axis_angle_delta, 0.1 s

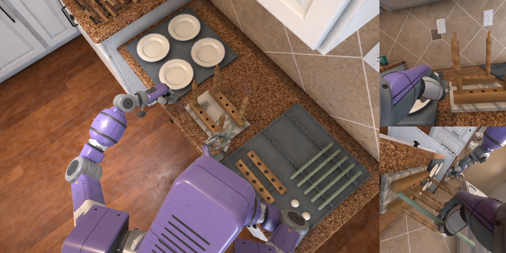R 477 -76 199, 83 -55 -3, 55 83 0, 7, tips 15 35 124, 23 57 125, 7 57 125, -10 42 56. L 627 163 112, 7 -57 -82, -87 36 -33, 0, tips 35 -65 102, 20 -42 64, 6 -41 64, -10 -38 59. Base. Camera 192 -50 1118, 31 12 -94, 22 -98 -5

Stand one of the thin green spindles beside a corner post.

right position: 2.0 4.7 0.0; rotation: -0.18 -0.21 -0.96 5.7; gripper: 0.0; thumb: 0.1 0.9 -0.3; index: -0.1 -0.5 -0.2; middle: -0.1 -0.6 -0.3; ring: 0.0 -0.1 0.0
left position: 0.0 0.0 0.0; rotation: 0.84 0.53 0.11 0.1; thumb: 0.0 -0.1 0.0; index: 0.1 0.0 0.0; middle: 0.0 0.0 0.0; ring: 0.0 0.0 0.1
base: 0.0 0.0 0.0
